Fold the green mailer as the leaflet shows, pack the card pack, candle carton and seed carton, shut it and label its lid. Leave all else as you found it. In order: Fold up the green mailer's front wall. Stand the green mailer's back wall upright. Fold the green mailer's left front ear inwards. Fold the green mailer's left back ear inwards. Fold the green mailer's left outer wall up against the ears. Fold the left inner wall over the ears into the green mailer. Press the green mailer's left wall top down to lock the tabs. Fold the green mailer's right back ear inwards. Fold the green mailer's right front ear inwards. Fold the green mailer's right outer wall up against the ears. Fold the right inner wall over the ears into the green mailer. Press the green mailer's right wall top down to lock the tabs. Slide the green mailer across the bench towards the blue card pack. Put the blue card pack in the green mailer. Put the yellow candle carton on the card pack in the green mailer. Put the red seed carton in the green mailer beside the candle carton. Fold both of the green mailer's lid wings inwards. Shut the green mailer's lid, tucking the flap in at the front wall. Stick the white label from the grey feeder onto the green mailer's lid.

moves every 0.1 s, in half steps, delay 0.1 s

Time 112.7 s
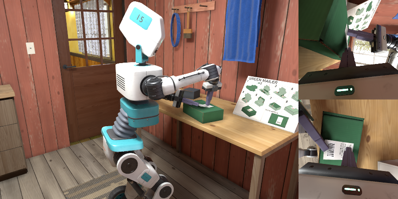C517 R602631635491597524593500537000e579558550 L584627625586517452525404510000e480592712

hold
hold
L496500501
L479494506
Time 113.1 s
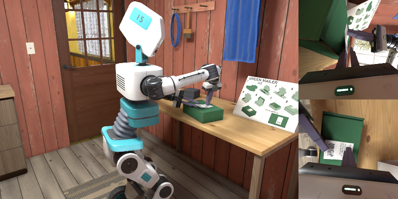C517 R602631635491597524593500537000e579558550 L584627625586517452525404510014e480592712

L465488518
L458476533
L459464541
L467460544
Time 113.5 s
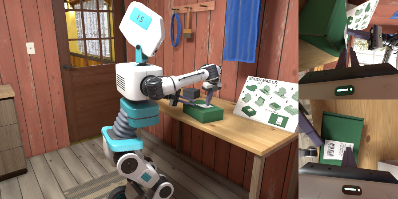C517 R602631635491597524593500537000e579558550 L576623629586517452525404510014e468587715

R500506500 L477466537
R500492500 L489480522
R498478499
R485472495
